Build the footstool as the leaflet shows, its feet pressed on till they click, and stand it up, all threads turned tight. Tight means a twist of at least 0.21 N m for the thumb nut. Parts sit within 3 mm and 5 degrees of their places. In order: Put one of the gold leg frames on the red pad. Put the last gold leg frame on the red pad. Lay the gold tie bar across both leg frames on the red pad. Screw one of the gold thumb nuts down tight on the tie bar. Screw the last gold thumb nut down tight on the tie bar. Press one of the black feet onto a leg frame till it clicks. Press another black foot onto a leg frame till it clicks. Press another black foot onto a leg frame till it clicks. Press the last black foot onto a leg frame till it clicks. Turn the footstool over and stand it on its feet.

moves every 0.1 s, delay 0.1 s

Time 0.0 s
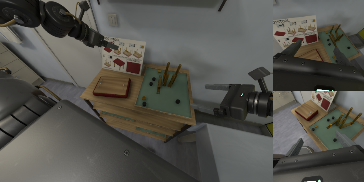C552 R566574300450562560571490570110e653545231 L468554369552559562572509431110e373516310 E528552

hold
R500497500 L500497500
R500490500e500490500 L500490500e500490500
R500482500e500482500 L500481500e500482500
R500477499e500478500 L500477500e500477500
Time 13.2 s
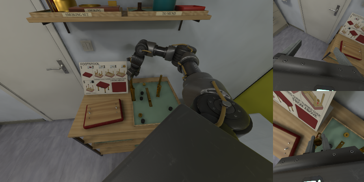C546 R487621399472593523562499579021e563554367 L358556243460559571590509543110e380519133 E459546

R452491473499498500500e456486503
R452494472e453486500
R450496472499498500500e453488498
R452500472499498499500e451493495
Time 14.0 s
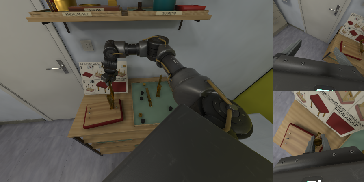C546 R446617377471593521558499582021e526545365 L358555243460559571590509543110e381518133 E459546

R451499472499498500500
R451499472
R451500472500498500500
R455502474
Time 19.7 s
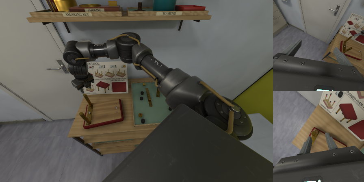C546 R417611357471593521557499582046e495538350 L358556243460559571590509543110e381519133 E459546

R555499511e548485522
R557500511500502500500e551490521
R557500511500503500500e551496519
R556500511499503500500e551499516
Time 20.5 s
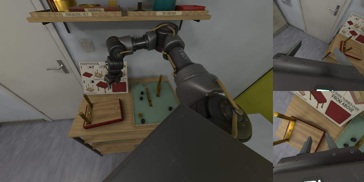C546 R463610367473594522563500577046e536532365 L358556243460559571590509543110e381519133 E459546

R556500511500503500500e556496499
R556501511499503500500e557502497
R556502511499503499500
R556504511500503499500
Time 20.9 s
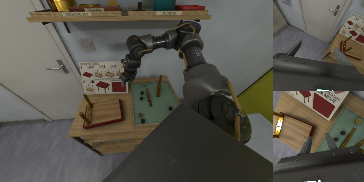C546 R485610371474594523566500575046e559531365 L358555243460559571590509543110e381519133 E459546

R555507511500503500500
R554510511500503500500
R554513511
R554514511500502499500
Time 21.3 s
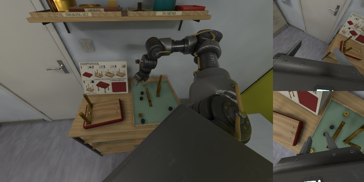C546 R508613376475594524569500572046e582537361 L358556243460559571590509543110e380519133 E459546

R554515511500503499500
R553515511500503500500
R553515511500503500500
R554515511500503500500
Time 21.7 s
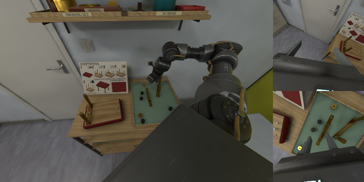C546 R530619381476594525572500570046e602546351 L358556243460559571590509543110e380519133 E459546

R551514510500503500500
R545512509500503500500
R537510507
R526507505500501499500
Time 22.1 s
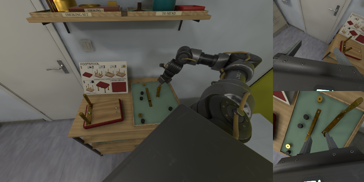C546 R549625385477594526574500567046e617553339 L358555243460559571590509543110e380519133 E459546

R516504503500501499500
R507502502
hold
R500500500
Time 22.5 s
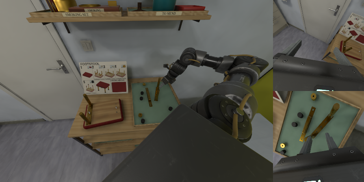C546 R556627386477594526575500566046e621555335 L358556243460559571590509543110e380519133 E459546

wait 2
R498497497500502500500
R496495493500504500500
R492495487500507500500
R490496481499510500500
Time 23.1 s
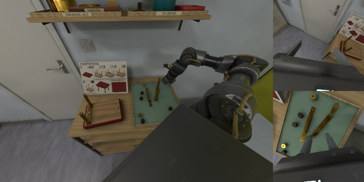C546 R555626385478594526577500564046e621554335 L358556243460559571590509543110e380519133 E459546

R488499478499511500500
R488502479500511500500
R491504484500508500500
R494505489499506500500
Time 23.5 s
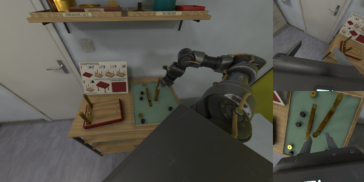C546 R551625377482594529585500552046e619553337 L358556243460559571590509543110e380519133 E459546

hold
R499502498
hold
hold
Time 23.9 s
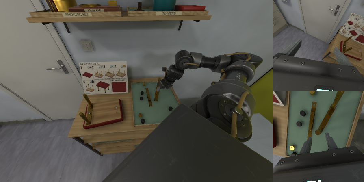C546 R549626374484594529588500548046e618553338 L358556243460559571590509543110e380519133 E459546

hold
R500505502
R499510504
R497518506
R496524508
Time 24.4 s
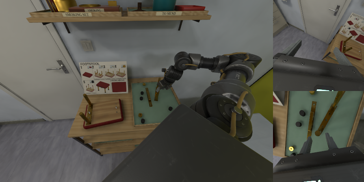C546 R549629375484594529588500548046e617553339 L358556243460559571590509543110e380519133 E459546

R496526509
R496524507501500500500
R497517505
R498510503
